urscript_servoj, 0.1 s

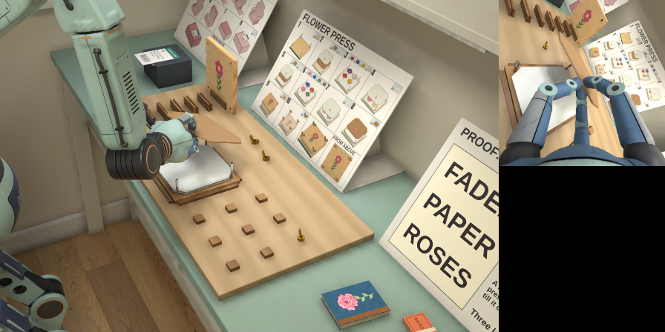R joints 38 39 123 88 74 -93, 440 -74 950, 60 72 -35, 80 -54 26, 1, tips 0 -8 146, 9 6 147, -6 3 146. Torso joints 283. Base. Camera 161 -1090 1632, 31 75 -59, 93 -36 3
servoj([0.6696, 0.6869, 2.1385, 1.5384, 1.2979, -1.6312])
rq_move(254)
set_thumb([0.000, -0.008, 0.146])
set_index([0.009, 0.006, 0.147])
set_middle([-0.006, 0.003, 0.146])
set_torso([0.283])
set_base([0.000, 0.000, 0.0000])

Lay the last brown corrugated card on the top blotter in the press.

servoj([0.7443, 0.8236, 2.2728, 1.7079, 1.4605, -2.0048])
rq_move(255)
set_thumb([0.000, 0.000, 0.143])
set_index([-0.003, -0.001, 0.140])
set_middle([0.004, -0.001, 0.141])
